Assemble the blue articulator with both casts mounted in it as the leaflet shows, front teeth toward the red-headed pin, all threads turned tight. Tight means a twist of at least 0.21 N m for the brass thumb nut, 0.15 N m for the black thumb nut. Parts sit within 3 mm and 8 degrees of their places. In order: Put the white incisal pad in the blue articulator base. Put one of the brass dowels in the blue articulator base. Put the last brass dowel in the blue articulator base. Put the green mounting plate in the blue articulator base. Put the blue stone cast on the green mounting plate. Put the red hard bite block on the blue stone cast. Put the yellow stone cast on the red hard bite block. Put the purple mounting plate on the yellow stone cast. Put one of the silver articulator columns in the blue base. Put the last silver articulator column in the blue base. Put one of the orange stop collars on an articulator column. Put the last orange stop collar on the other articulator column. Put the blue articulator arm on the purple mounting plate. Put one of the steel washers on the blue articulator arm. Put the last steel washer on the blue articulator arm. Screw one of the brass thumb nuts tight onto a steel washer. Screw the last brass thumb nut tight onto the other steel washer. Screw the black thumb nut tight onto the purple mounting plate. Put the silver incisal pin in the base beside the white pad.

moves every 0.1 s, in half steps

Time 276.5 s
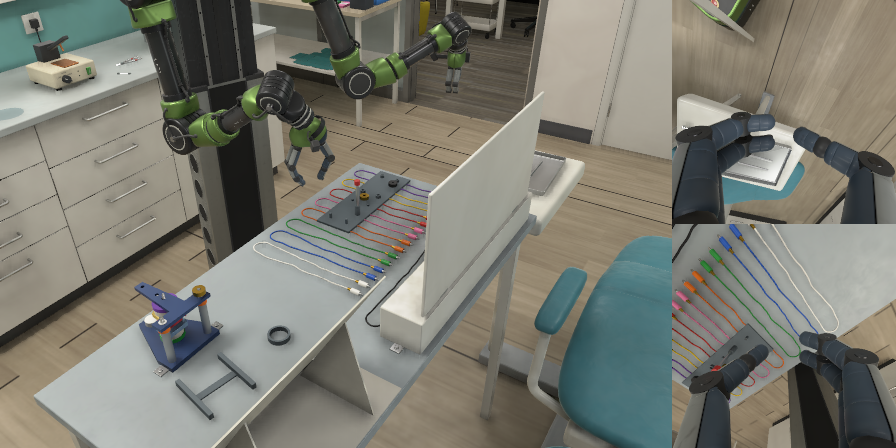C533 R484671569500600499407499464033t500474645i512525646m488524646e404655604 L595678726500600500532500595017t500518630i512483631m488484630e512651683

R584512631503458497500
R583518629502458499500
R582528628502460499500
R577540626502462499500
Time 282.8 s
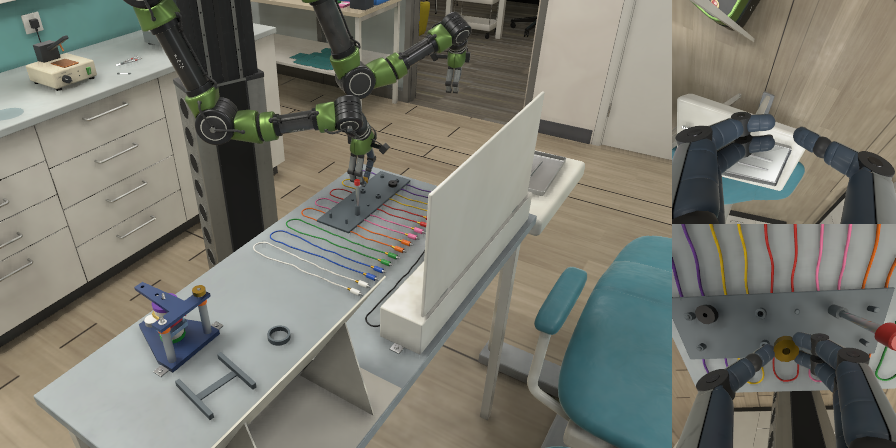C533 R517701623501600500447501415019t500482644i512518646m488518646e421651610 L595678726500600499532501595017t500518630i512483631m488484630e512651683

R458400439500510503500
R445410421501510502500
R432424403501512502500
R424438391498514501500
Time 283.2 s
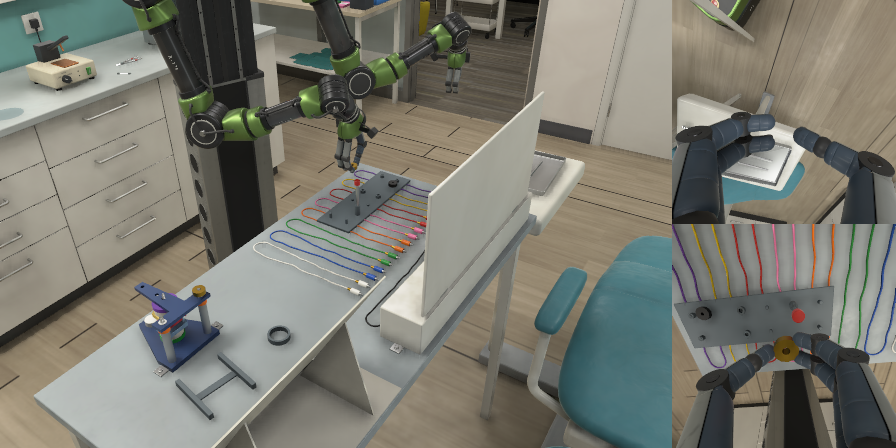C533 R508684610501600501442501419019t500482644i512518646m488517646e415653607 L595678725500600499532501595017t500518630i512483631m488484630e512651683

R419452382498514501500
R419464379498514501500
R418474378498516501500
R417480376498516501500
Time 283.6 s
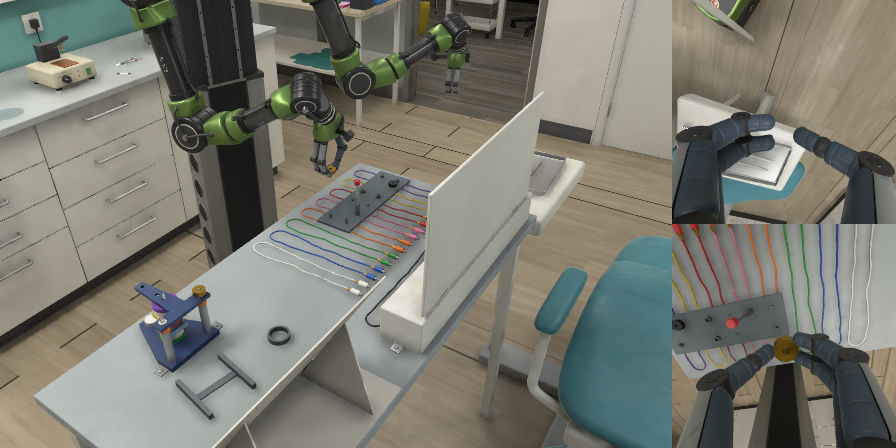C533 R494676589501600500434501425019t500482644i512518646m488517646e408654605 L595678725500600499532501595017t500518630i512483631m488484630e512651683

R415488375500516503500
R415492375498516501500
R415496375498516501500
R414498373497516497500
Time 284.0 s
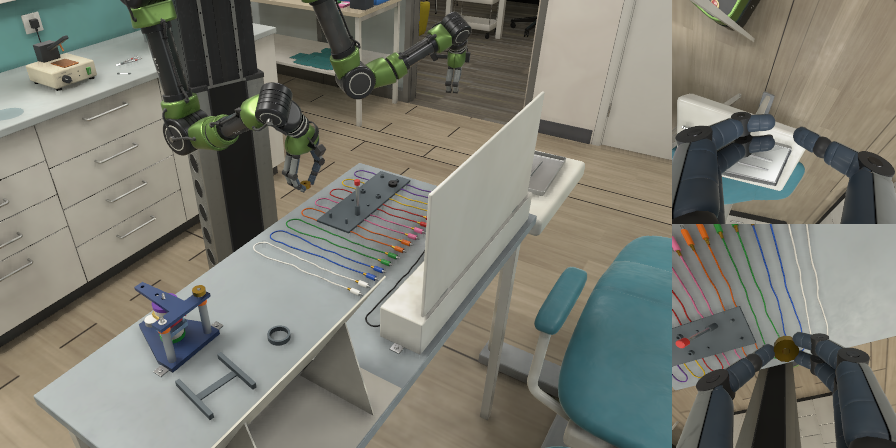C533 R481675569501600500428501431019t500482644i512518646m488517646e403655602 L595678726500600499532501595017t500518630i512483631m488484630e512651683

R414500373495518494500
R415502375491518492500
R414502376489518494500
R414500376489518494500
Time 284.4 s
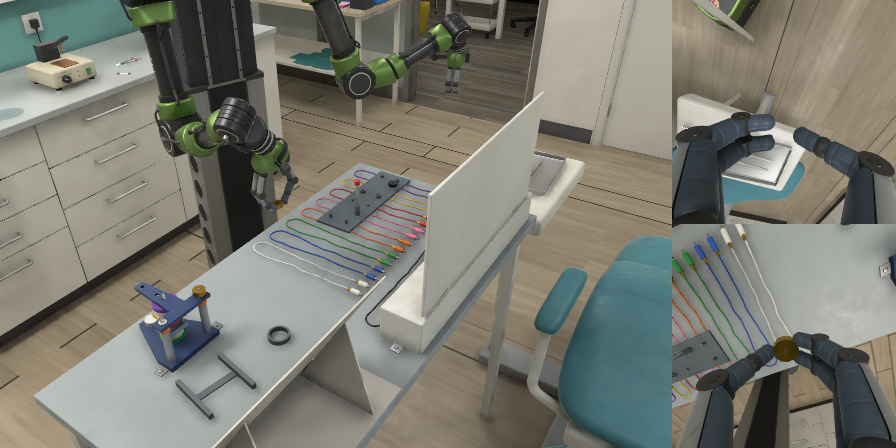C533 R464675544505600496420502440019t500482644i512518646m488517646e400655599 L595678725500600499532501595017t500518630i512483631m488484630e512651683

R415500375490518495500
R415500375490516498500
R416500372493516501500
R414502373496516501500
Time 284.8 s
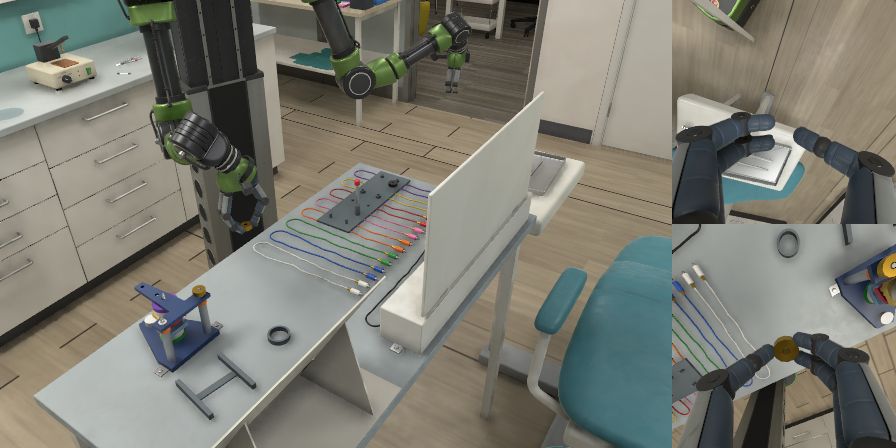C533 R451675524507599491415501448019t500482644i512518646m488517646e400653591 L595678726500600499532501595017t500518630i512483631m488484630e512650683

R414502373497516503500t500510497i500490496
R415500375497516503500
R415500375497514503500
R417498376500514503500
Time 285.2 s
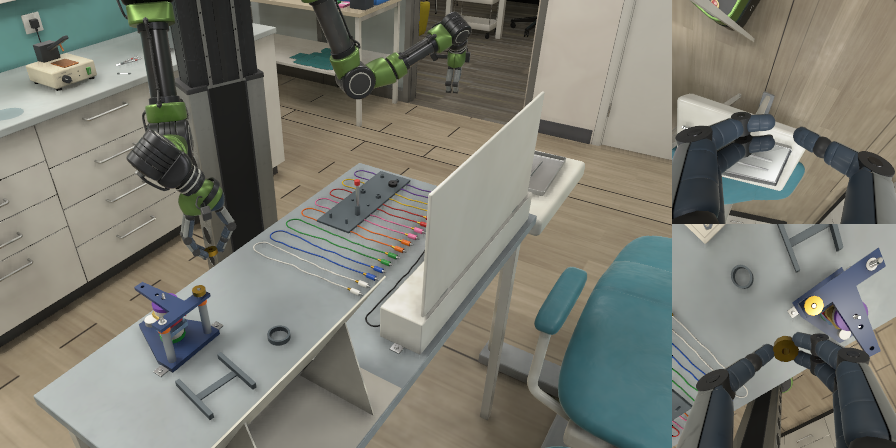C533 R434675498505599489410500457019t500482645i512517646m488517646e399649576 L595678725500600499532501595017t500518630i512483631m488484630e512650683

R421498381507512505500
R428500390514512507500
R434504399515510505500
R440510409511508504500
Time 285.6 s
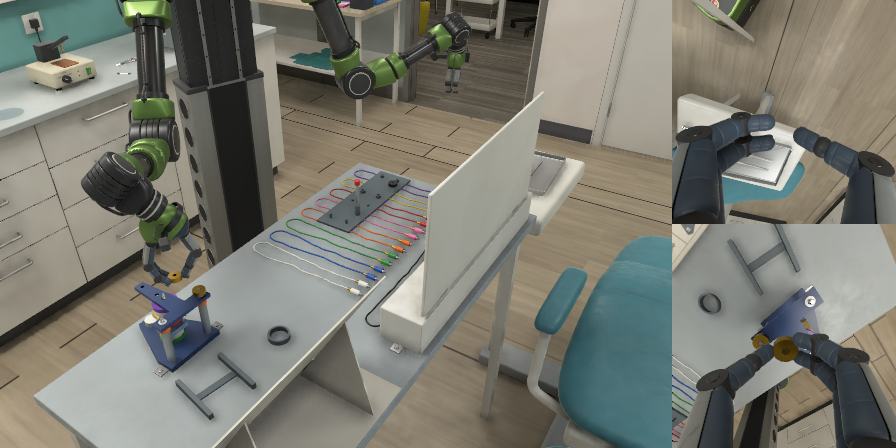C533 R421675478501600496407500464019t500481645i512517646m488517646e396639557 L595678725500600499532501595017t500518630i512483631m488484630e512650683

R453520430507506502500
R465530454504504502500
R480538477
R492538491
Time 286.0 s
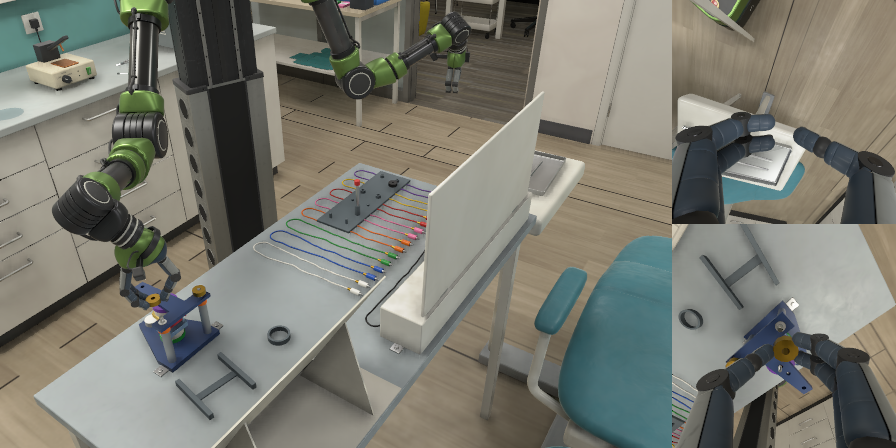C533 R413681468500600501406501467019t500481645i512517646m488517646e394631548 L595678725500600500532500595017t500518630i512483631m488484630e512651683

R499528498
hold
hold
hold
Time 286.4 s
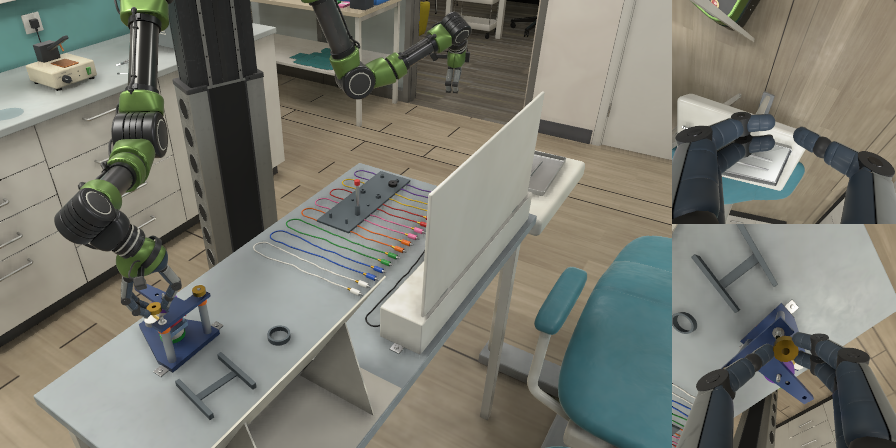C533 R413684467500600500406500467019t500481645i512517646m488517646e394631548 L595678725500600500532500595017t500518630i512483631m488484630e512651683

hold
hold
R500498503500502500500
hold
R500498503
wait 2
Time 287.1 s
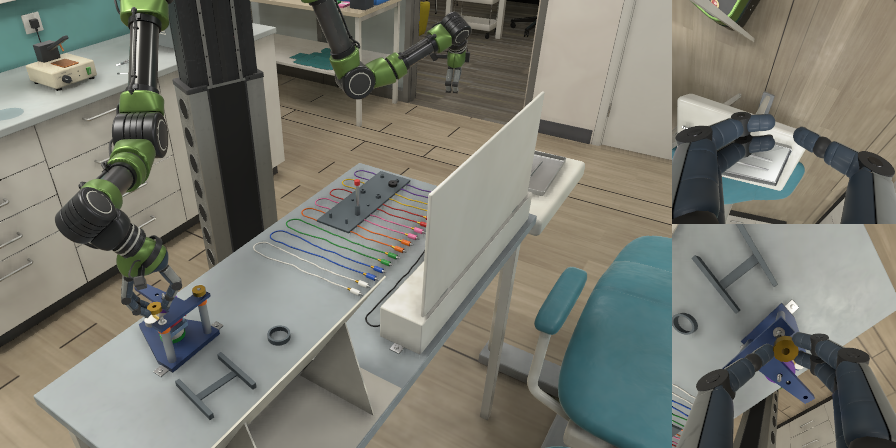C533 R414684467500600500405500468019t500481645i512517646m488517646e394631548 L595678725500600500532500595017t500518630i512483631m488484630e512651683

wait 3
R509498498500502503500
R517500496501502504500t500510497i500491497m500491496
R517500496
hold
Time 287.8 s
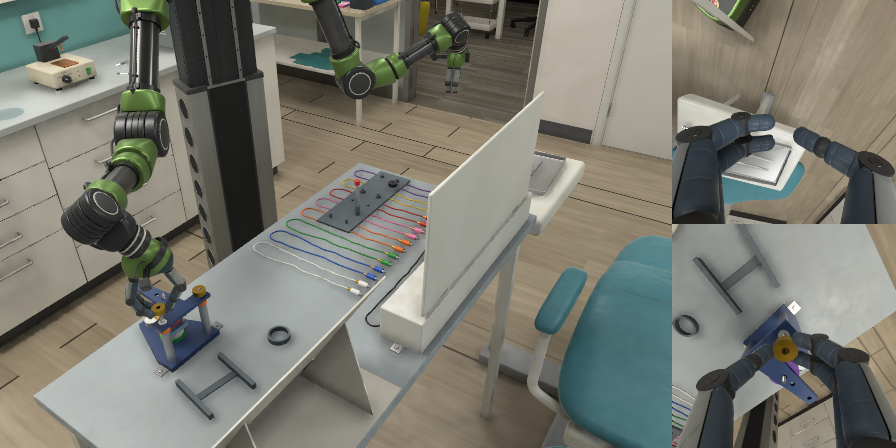C533 R416685467498600501405499468019t500481645i512517646m488517646e395630547 L595678725500600500532500595017t500518630i512483631m488484630e512651683

R500498500498500501500
hold
hold
hold
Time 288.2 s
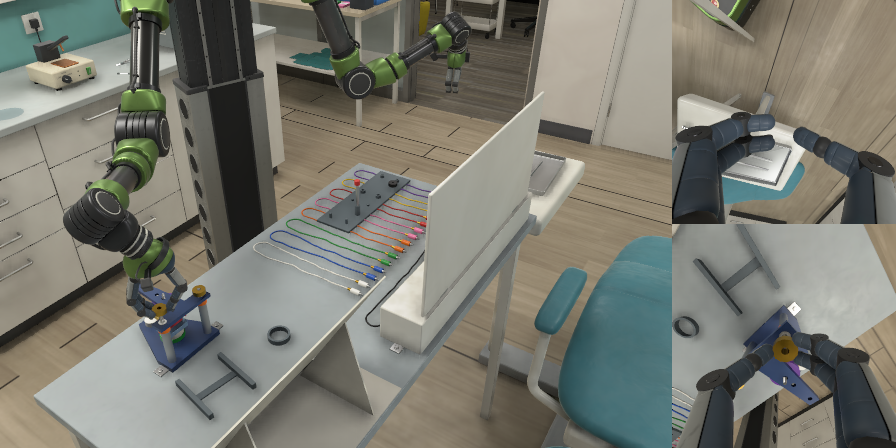C533 R416684466498600500405498468019t500481645i512517646m488517645e395631547 L595678725500600499532500595017t500518630i512483631m488484630e512651683

hold
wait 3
R498498501499502498500
R497502500
R499504498496502498500
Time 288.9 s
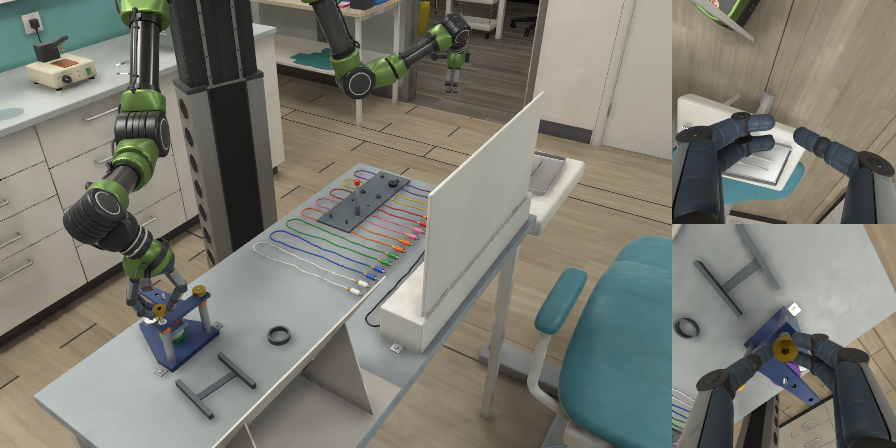C533 R416685466498600500405498469019t500481645i512517646m488517645e395631547 L595678725500600499532500595017t500518630i512483631m488484630e512651683

R499506498
R500506500
R498504501
R498502501
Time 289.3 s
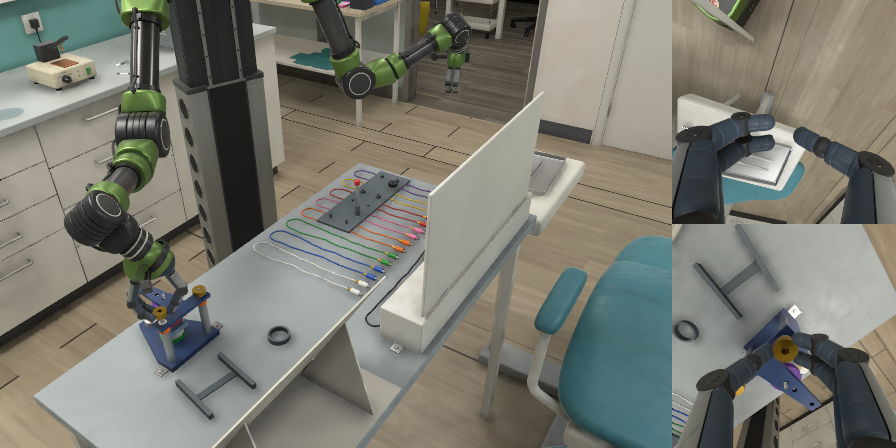C533 R416686466498600498405498470019t500481645i512517646m488517645e395631548 L595678725500600500532500595017t500518630i512483631m488484630e512651683

R498502501
R498504501
R498508501
R498510501
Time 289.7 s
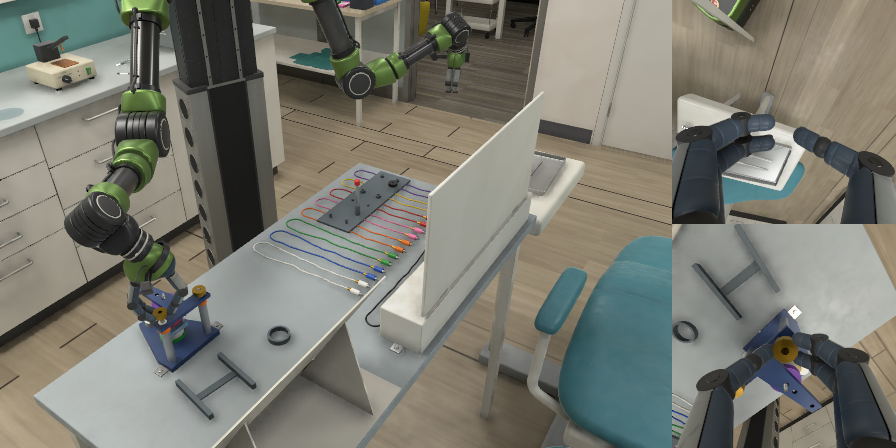C533 R416687466498600498405498470019t500481645i512517646m488516645e395631547 L595678725500600499532501595017t500518630i512483631m488484630e512650683

R497514503
R498498501
hold
R498498501m500493499
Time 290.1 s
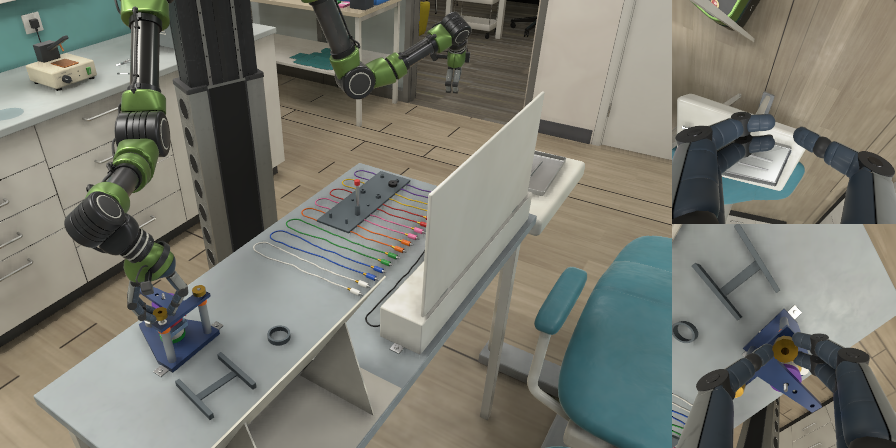C533 R416687465498600498405498470019t500481645i512517646m488516645e395631547 L595678725500600499532501595017t500518630i512483631m488484630e512651683

hold
hold
hold
R497494503
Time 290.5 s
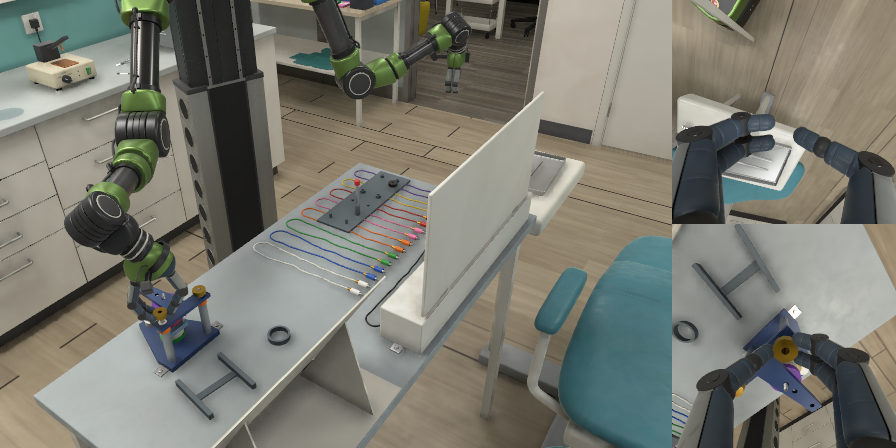C533 R416686466498600498405498470019t500481645i512517646m488517646e395631547 L595678725500600499532501595017t500518630i512483631m488484630e512651683

R497490503
R498490501
hold
hold
hold
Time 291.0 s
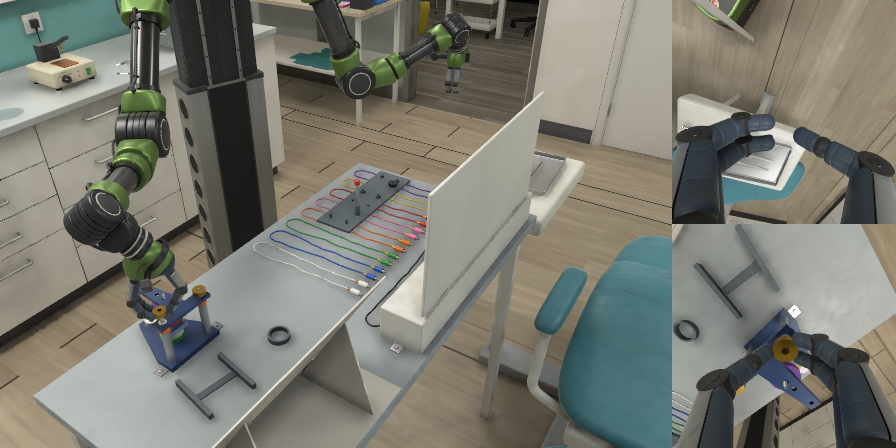C533 R416685466498600498405498470019t500481645i512517646m488517646e395631548 L595678725500600500532500595017t500518630i512483631m488484630e512651683

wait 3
R497500503
R497502505500502500500m500491497
R497504505
R498504504500502500500
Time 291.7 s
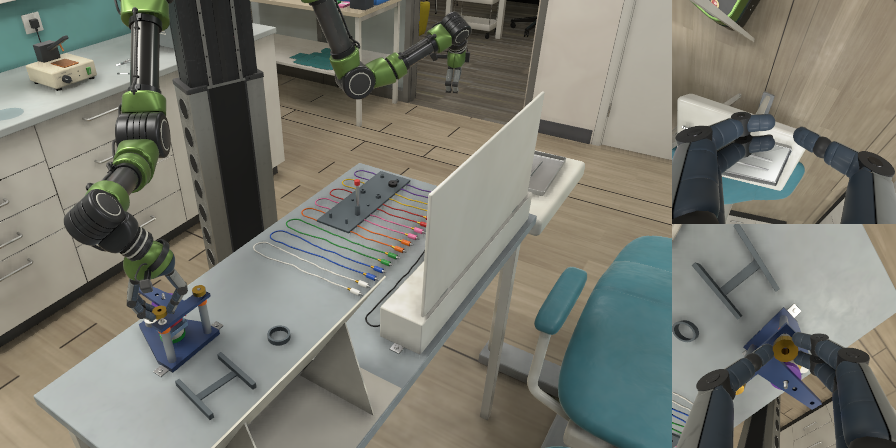C533 R416686466498600498405498470019t500481645i512517646m488517646e395632548 L595678725500600500532500595017t500518630i512483631m488484630e512651683

hold
R498504501
R498504501
R498508501
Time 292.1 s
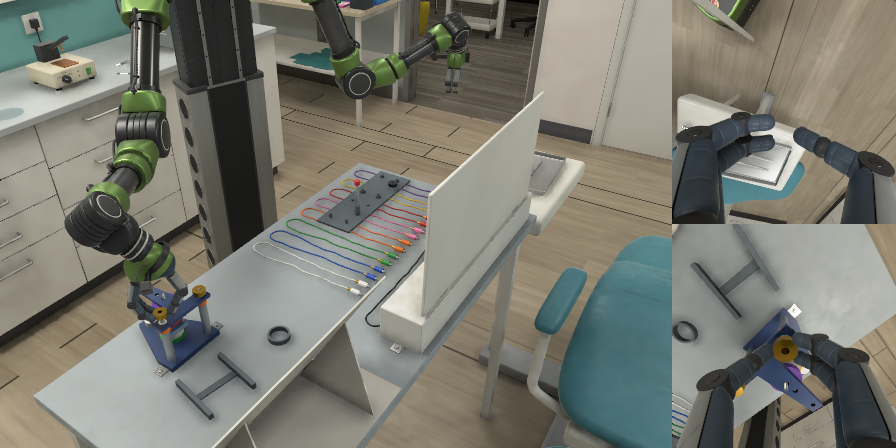C533 R416687466498600499404498471019t500481645i512517646m488517646e395632548 L595678725500600500532500595017t500518630i512483631m488484630e512651683

R497510503
R498510504
R498508504
R498504501
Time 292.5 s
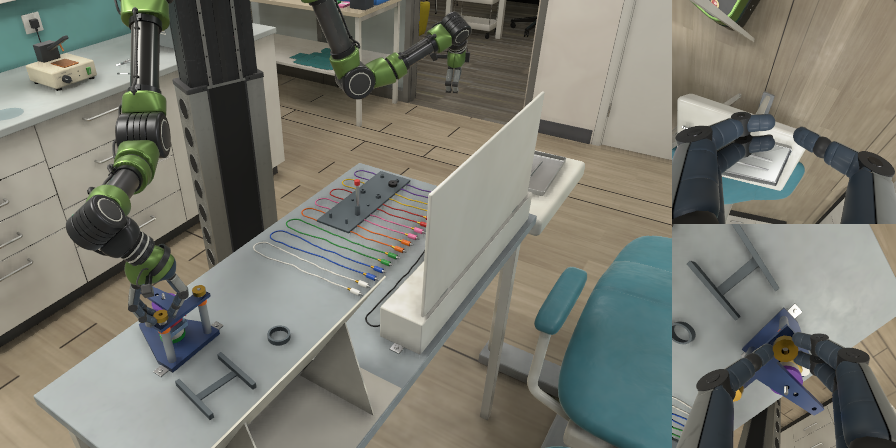C533 R416689466498600498404498471019t500481645i512518646m488517646e395632548 L595678725500600500532500595017t500518630i512483631m488484630e512651683

hold
hold
R497500500502512499500t500513496i500488496m500489496
R496500498502528496500t500522491i500482493m500483493
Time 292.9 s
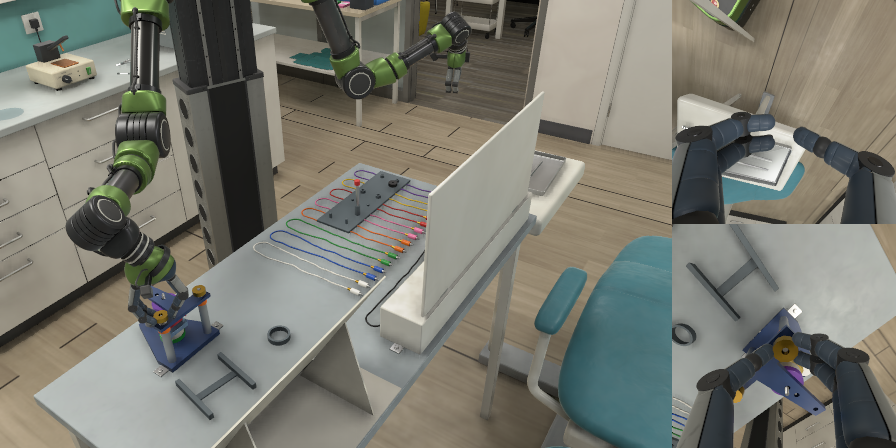C533 R416689466499600499403498475018t500481645i512517646m488517646e395632548 L595678725500600499532501595017t500518630i512483631m488484630e512651683

R494500500502558496500t500524489i500480492m500481492
R494500500500586497500m500481491
R496500501502606499500i500482493m500482492
R496500501500614500500t500523490i500484493
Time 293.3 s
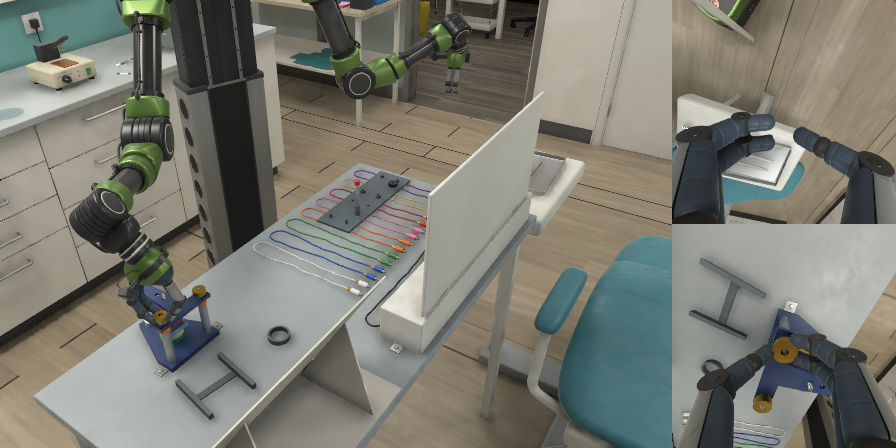C533 R416689466500600501404500527017t500482645i512515645m488516645e394637555 L595678725500600500532500595017t500518630i512483631m488484630e512651683

R497500503500614500500t500522491m500483493
R497500503498614501500
R497500503498614501500i500485494m500484493
R497500503497608500500t500517493i500489496m500488495
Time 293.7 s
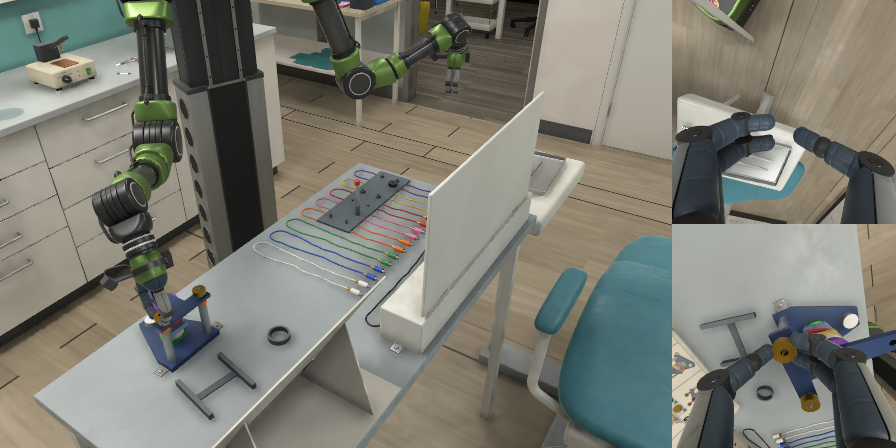C533 R416689466500600501445499583017t500481645i512515645m488516645e396643564 L595678725500600500532500595017t500518630i512483631m488484630e512651683

R497500503497574500500t500506498i500496499m500496499
R497502503499528498500t500499500i500501500m500501500
R497502503500464500500t500498500i500502500m500502500
R497504503501412502500t500497500i500503500m500503500
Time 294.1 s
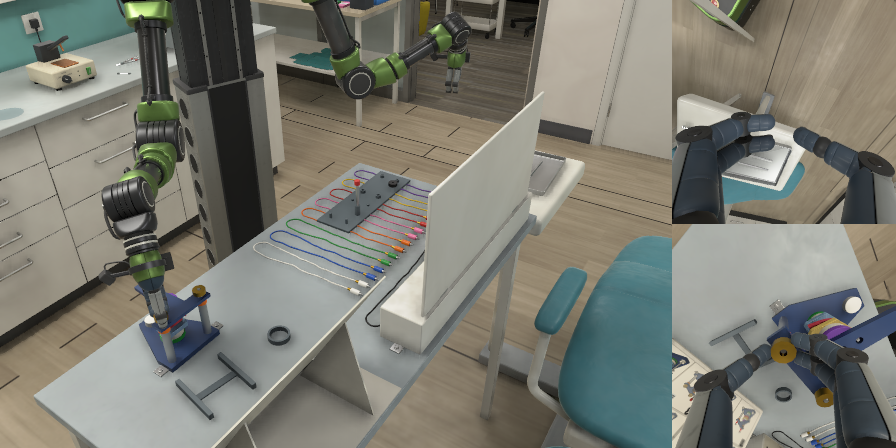C533 R416689466501600500458500591021t500479645i512516646m488517646e397645567 L595678725500600499532501595017t500518630i512483631m488484630e512651683

R498502501500380500500i500503500m500503500
R498500501499370498500
R499496498499366498500i500502500
R500496500499366498500t500504500i500498501m500498501
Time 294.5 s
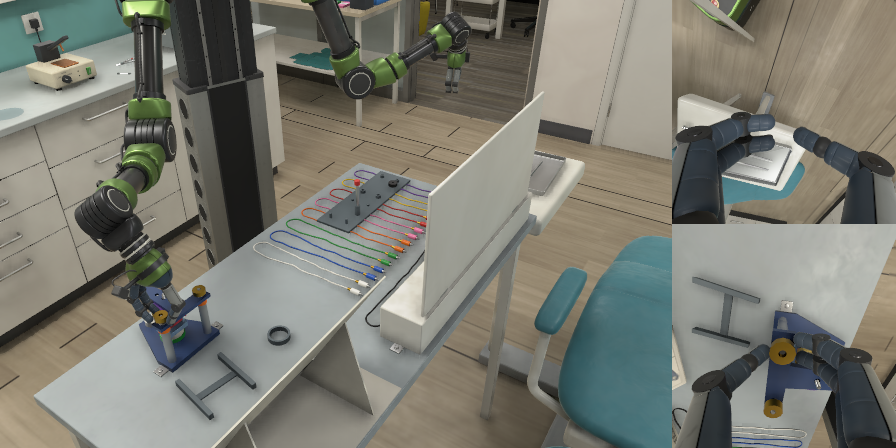C533 R416690466499600500403499526026t500476645i512519646m488520646e395640559 L595678725500600499532501595017t500518630i512483631m488484630e512651683

R500496500500366497500t500499500m500497501
R500496500502384496500t500499500
R498496501503460497500t500506498i500497499m500497499
R498498501502548499500t500522492i500486494m500486494
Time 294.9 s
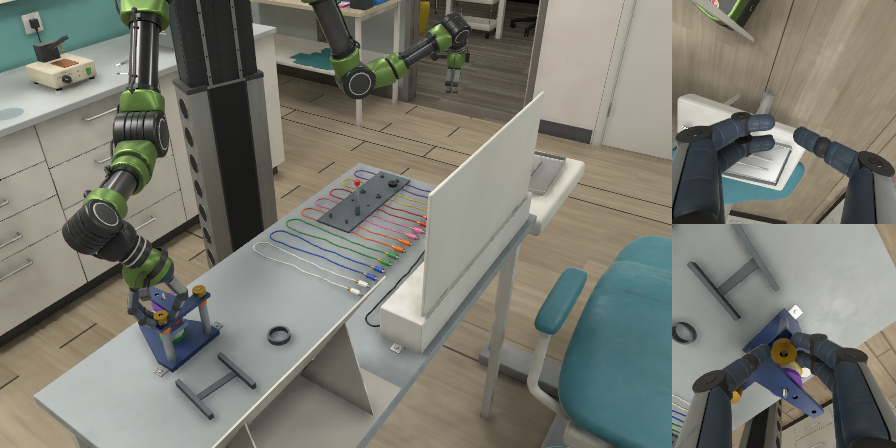C533 R416690466500600500403500475021t500479645i512516646m488517646e395631547 L595678725500600500532500595017t500518630i512483631m488484630e512650683

R497498503500608500500t500532484i500477489m500477489
R498496504500630500500
R497496503500634500500t500529484i500478490m500478490
R497496503500634500500t500528485i500479490
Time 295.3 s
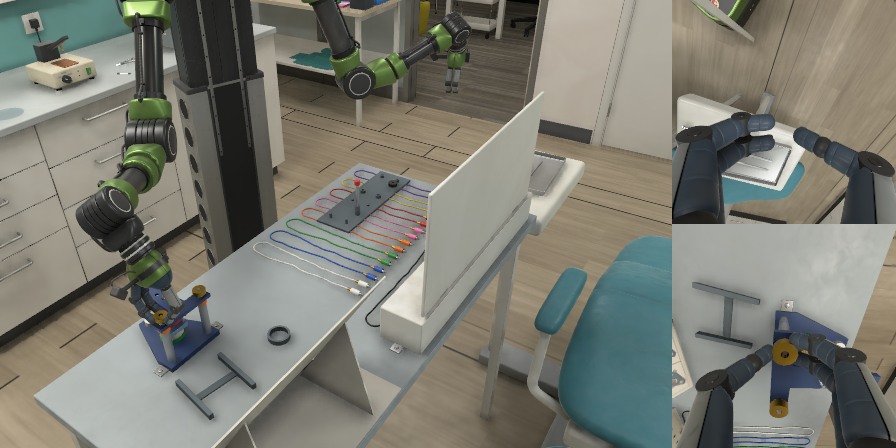C533 R416690466500600501414499551015t500482644i512514645m488515645e395640559 L595678725500600500532500595017t500518630i512483631m488484630e512651683

R498496504497634500500
R498496504497626500500t500521490i500484493m500484493
R498494504497588500500t500508497i500494498m500494498
R498496504497536500500t500499500i500501500m500501500
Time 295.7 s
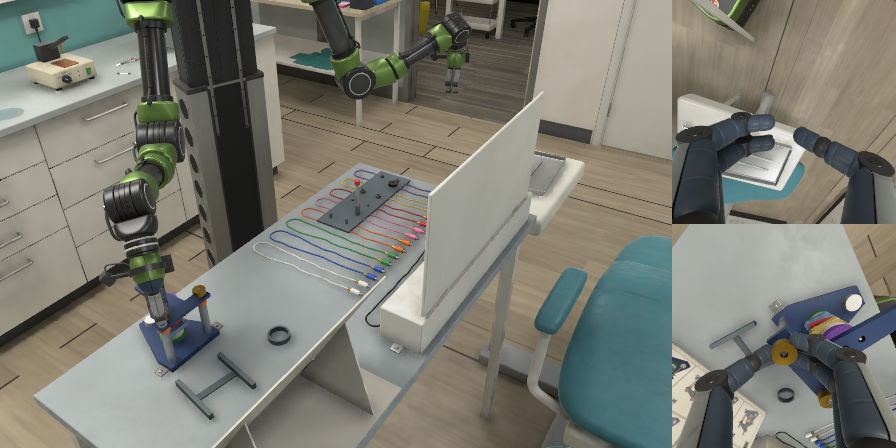C533 R416690466501600501464499593017t500481644i512514645m488515645e397645567 L595678725500600500532500595017t500518630i512483631m488484630e512651683

R500496503498466501500t500498500i500502500m500502500
R498496501498412501500t500498500i500503500m500503500
R498496501499380498500
R497498500499370498500i500502500m500502500
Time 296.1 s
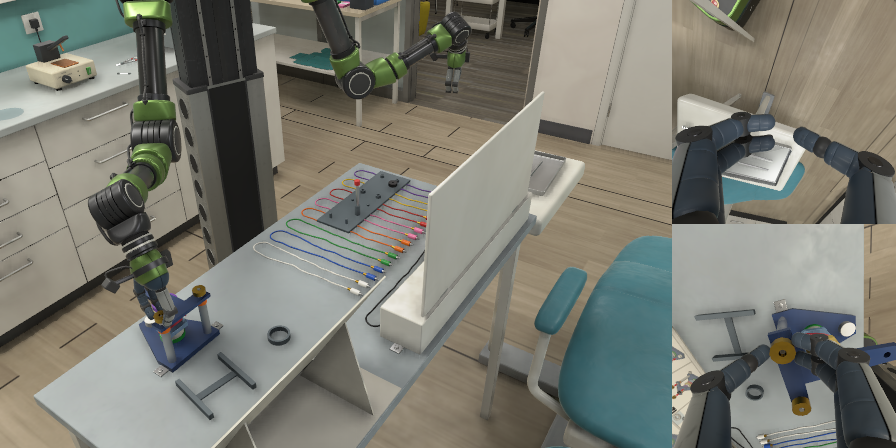C533 R416690466499600501429499570023t500477644i512517645m488518645e396643564 L595678725500600499532501595017t500518630i512483631m488484630e512650683

R500498500500368497500t500502499
R499498498500368497500t500498501i500499501m500498501
R499498498500368497500t500509497i500493498m500493498
R498496501500382497500t500522491i500483494m500483494
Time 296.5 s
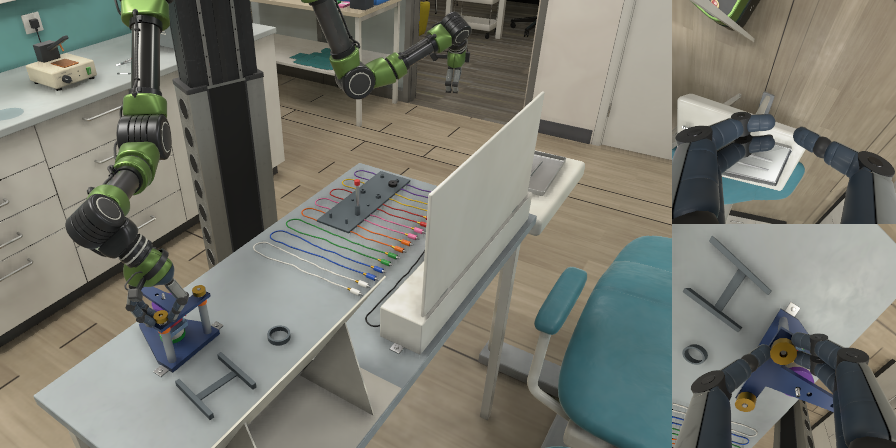C533 R416690466500600500401500485020t500479644i512516646m488516645e394634551 L595678725500600499532501595017t500518630i512483631m488484630e512651683

R500496503502460499500t500532483i500475488m500476488
R498496501500548500500t500529485m500478490
R498496501500608500500i500475488
R497494503500628500500t500528486m500478490
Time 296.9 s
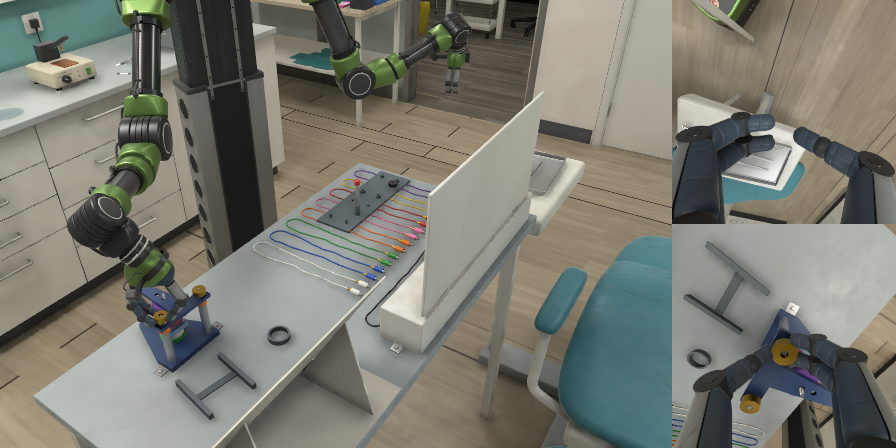C533 R416690466499600500401499511016t500482643i512515645m488514645e394635553 L595678725500600500532500595017t500518630i512483631m488484630e512651683

R497494503499634498500
R497496503499634498500
R498496504499634498500
R500494503497626500500t500522490i500482492m500483493
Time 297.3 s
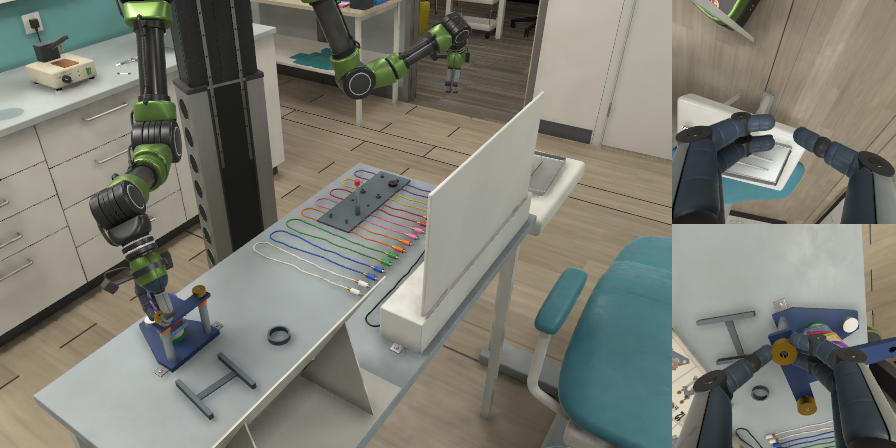C533 R416690466500600501442499581016t500481643i512515645m488514645e396643564 L595678725500600500532500595017t500518630i512483631m488484630e512651683

R498494501497586500500t500508497i500494498m500494498
R498494501497534500500t500499500i500501500m500501500
R498496501498466501500t500498500i500502500m500502500
R498496501498412501500
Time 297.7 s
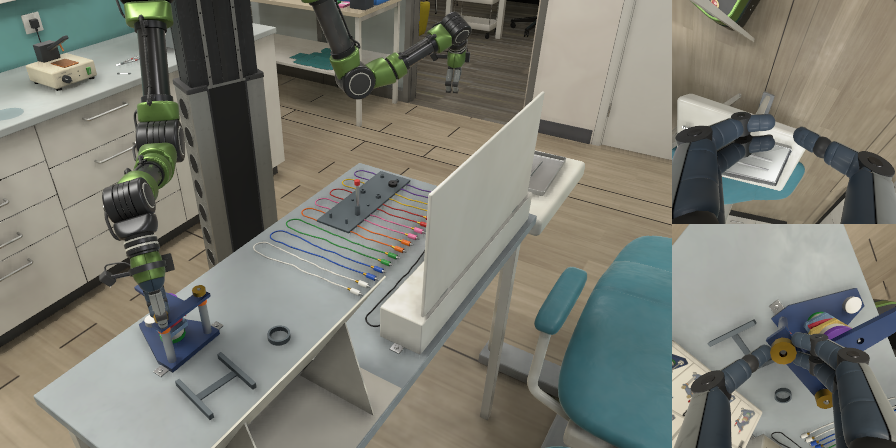C533 R416690466500600500458500591021t500478644i512517646m488515645e397645567 L595678725500600499532501595017t500518630i512483631m488484630e512651683

R498498501500380500500
R497500500499370498500
R497500500500368497500
R497498500500368497500t500496502i500499501m500503501
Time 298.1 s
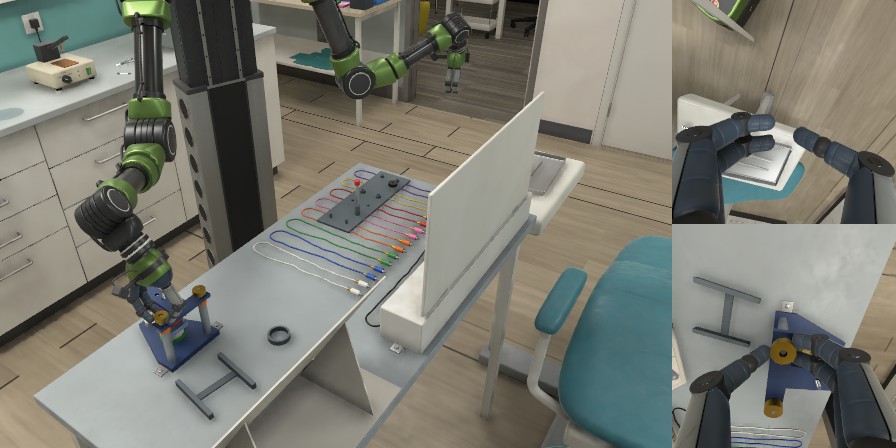C533 R416690466499600500403499526022t500478643i512517645m488516645e395640558 L595678725500600499532501595017t500518630i512483631m488484630e512650683

R498498501500368497500t500508498i500493498m500494498
R498496501500382497500t500521492i500484494m500484494
R500498503502460499500t500532484i500476489m500475489
R500496503503548500500t500529485
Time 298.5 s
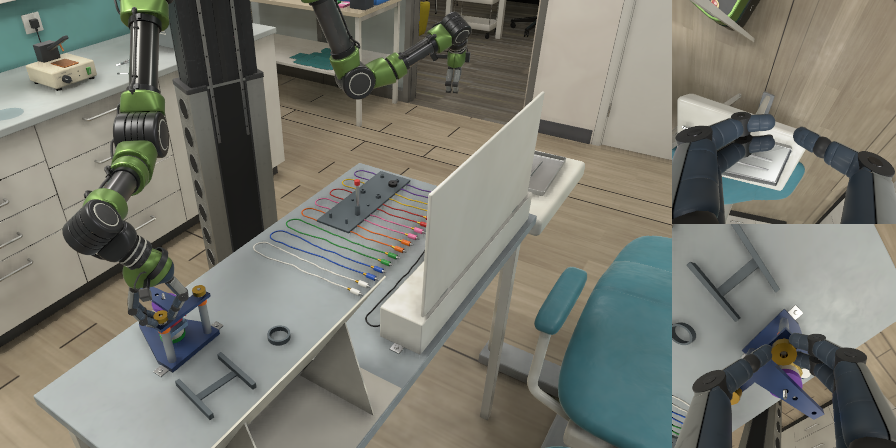C533 R416690466500600500403500475017t500481643i512513645m488516645e395631547 L595678725500600500532500595017t500518630i512483631m488484630e512651683

R498496504500608500500t500529485i500477489m500475489
R498496504500628500500t500528486i500478490
R498496504499634498500
R498496504499634498500
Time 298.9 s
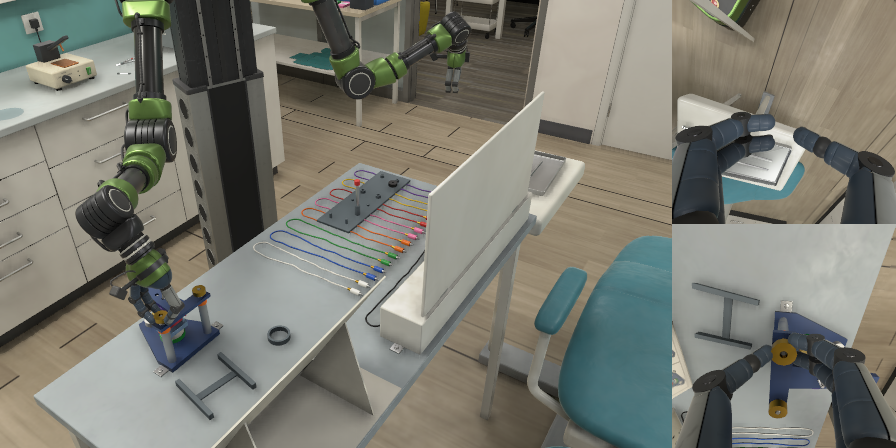C533 R416690466499600501414499551016t500481643i512513645m488515645e395640559 L595678725500600500532500595017t500518630i512483631m488484630e512651683

R500496503499634498500
R500496503499626498500t500522490i500484493m500481492
R501496502497588500500t500508497i500494498m500493498
R501496502497534500500t500499500i500501500m500501500
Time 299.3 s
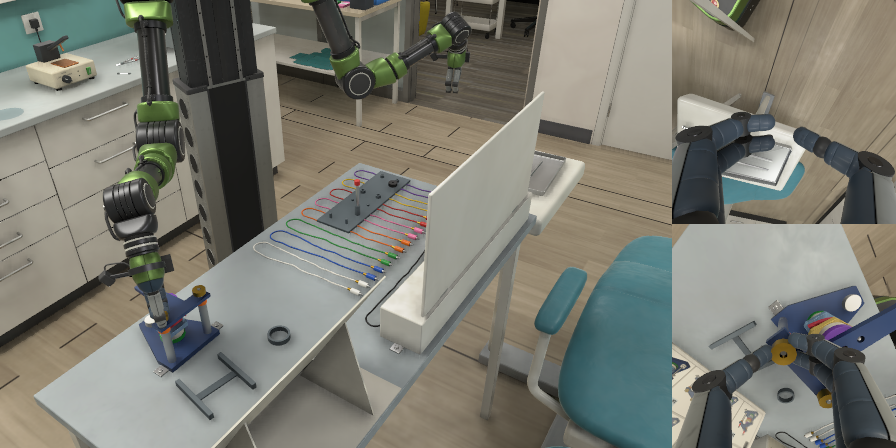C533 R416690466500600501464499593018t500480643i512513645m488516646e397645567 L595678725500600500532500595017t500518630i512483631m488484630e512651683

R500496503497466500500t500498500i500502500m500502500
R498498501498412501500
R498498501500380500500
R500498500499370498500
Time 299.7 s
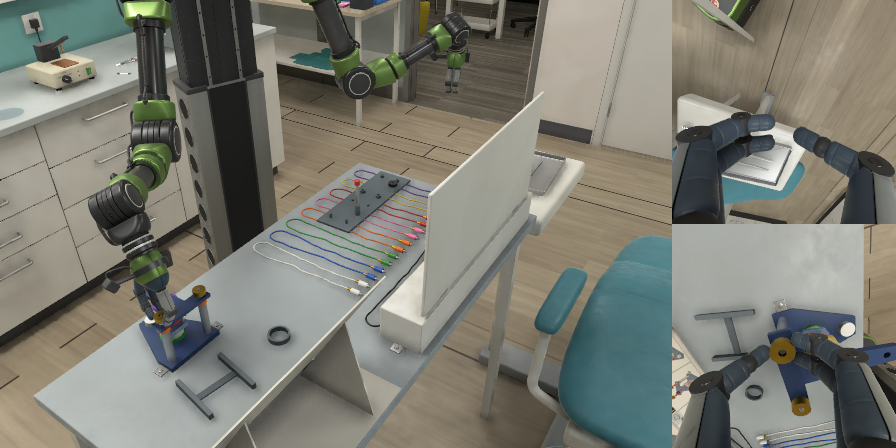C533 R416690466499600501422499562023t500477643i512516646m488517646e396643564 L595678725500600499532501595017t500518630i512483631m488484630e512650683

R500498500500368497500
R499498498500368497500t500500502i500502501m500499501
R497498500500368497500t500502500i500497499m500497499
R498496501500376497500t500516495i500486495m500487495
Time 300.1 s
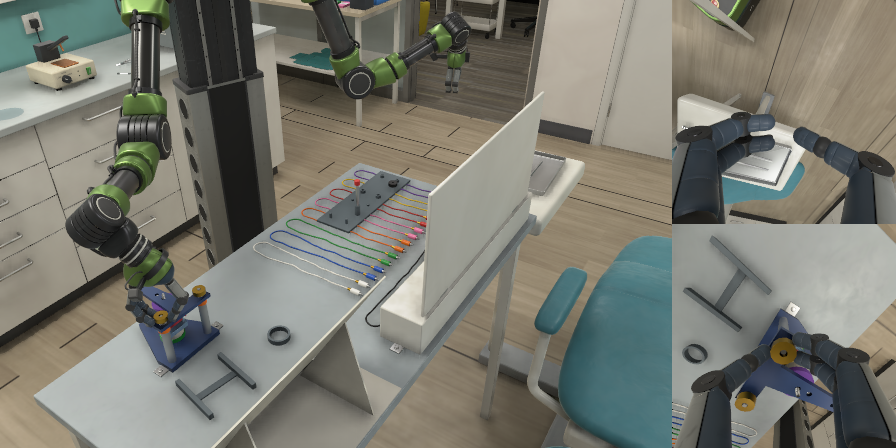C533 R416690466500600500401500485021t500478644i512517646m488516646e394634551 L595678725500600499532501595017t500518630i512483631m488484630e512650683

R500496503500414497500t500528486i500475489m500477490
R501496502502458499500t500529485i500475489m500476489
Rt500528485i500475488m500476489
Rt500527486i500475489
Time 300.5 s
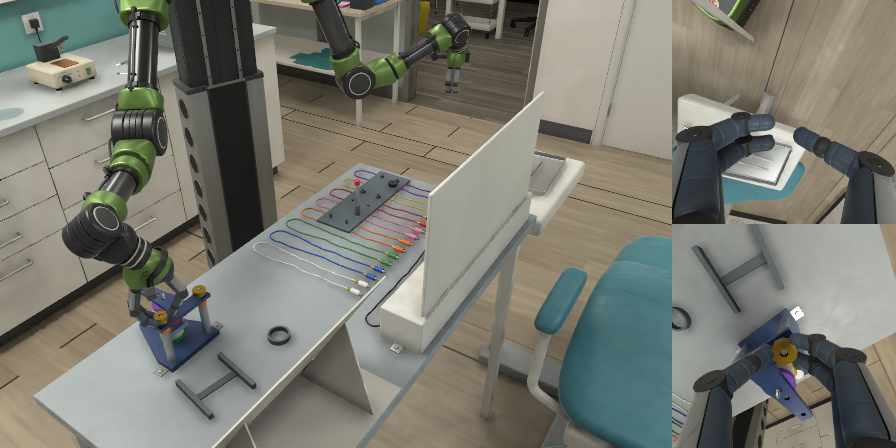C533 R416690466500600500409501458015t500482643i512514645m488514645e395628545 L595678725500600500532500595017t500518630i512483631m488484630e512651683

hold
R498496501500508500500
R498496501500546500500
R498496501500590500500
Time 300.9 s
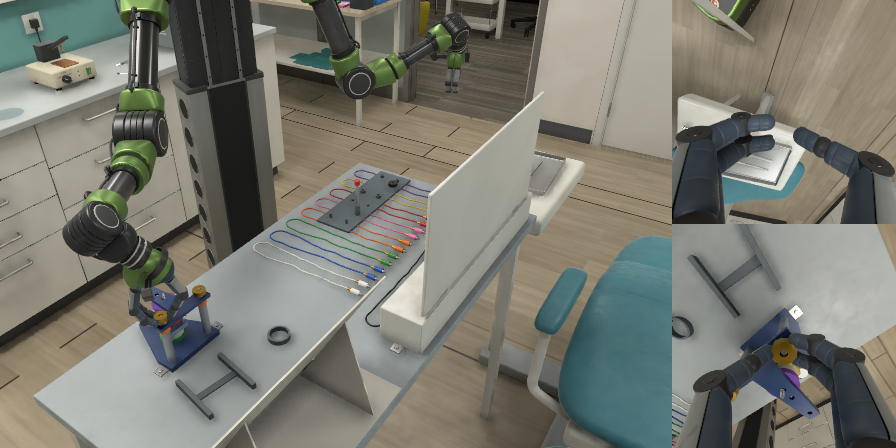C533 R416690466500600500404500473015t500481643i512514645m488514645e395630546 L595678725500600500532500595017t500518630i512483631m488484630e512651683

R498496501500620500500t500523490i500480491m500481492
R498496501499630498500t500518493i500483493m500484494
R498496501499632498500t500520491i500482492m500483493
R500496503499632498500t500524489i500480491m500480491
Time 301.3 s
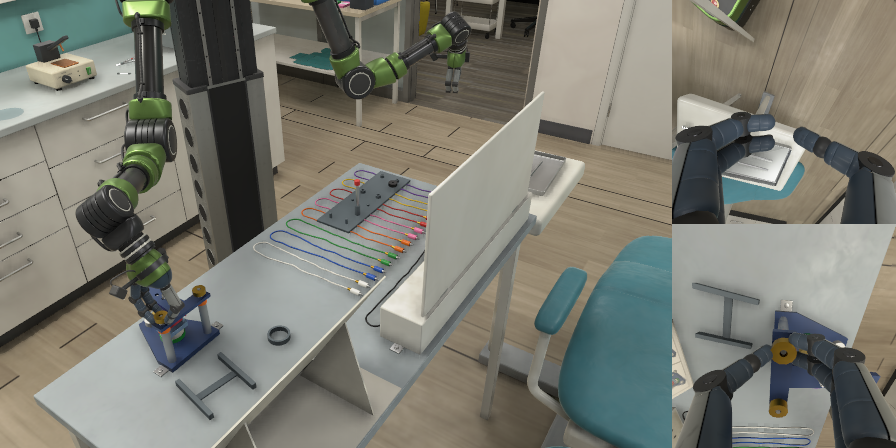C533 R416690466500600501414499551016t500481643i512514645m488513645e395640559 L595678726500600500532500595017t500518630i512483631m488484630e512651683

R500496503500632500500t500527486i500477489m500478489
R498496501497626500500t500522490i500482492m500483492
R498496501497586500500t500508498i500494498m500494498
R498496501497534500500t500499500i500501500m500501500
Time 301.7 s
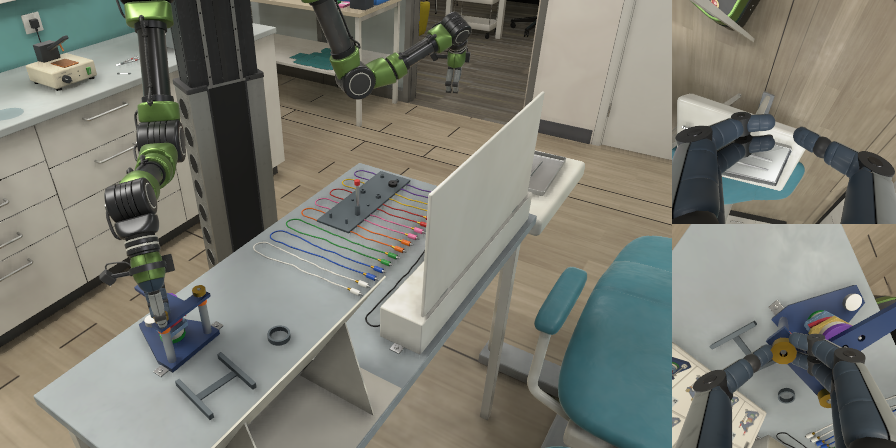C533 R416690466500600500464500593017t500480644i512514646m488514646e397645567 L595678725500600500532500595017t500518630i512483631m488484630e512651683

R498496501500464500500t500498500i500502500m500502500
R498498501500412500500t500497500i500502500m500503500
R498498501500380500500m500502500
R497500500499368498500
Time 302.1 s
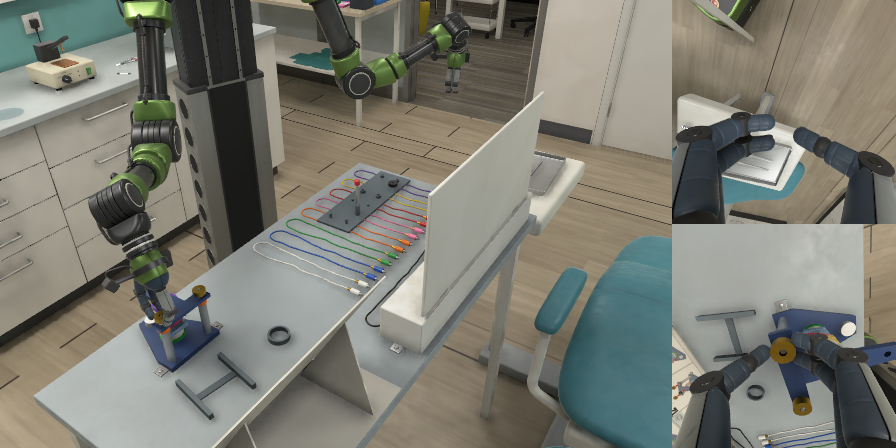C533 R416689466499600500429499571023t500477644i512517646m488517646e396643564 L595678725500600499532501595017t500518630i512483631m488484630e512650683

R498500501500366497500
R498498501500366497500t500501502i500501501m500499501
R501498502502368499500
R501498502503382497500t500502501m500501500
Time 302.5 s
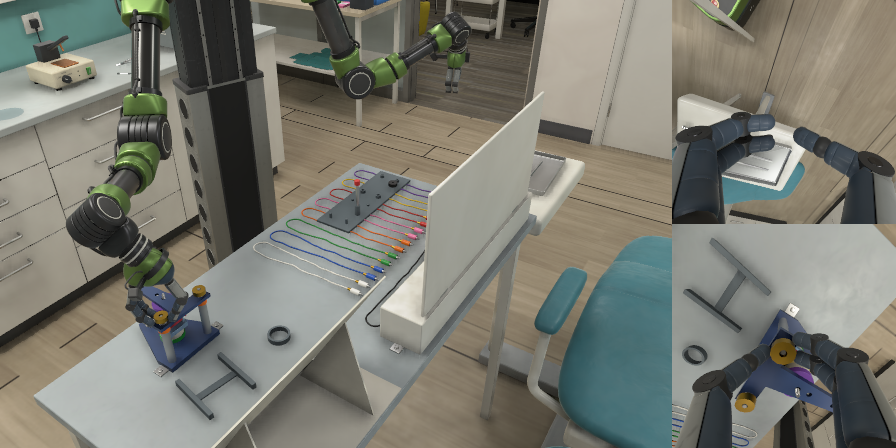C533 R416690466499600499401499485023t500477646i512518647m488517647e394635552 L595678725500600499532501595017t500518630i512483631m488484630e512650683

R500498503503460497500t500505499i500495499m500496499
R497498503502548499500t500518492i500484494m500485494
R497498503500608500500t500527487i500477490m500477491
R498496504500628500500t500520490i500484493m500483493
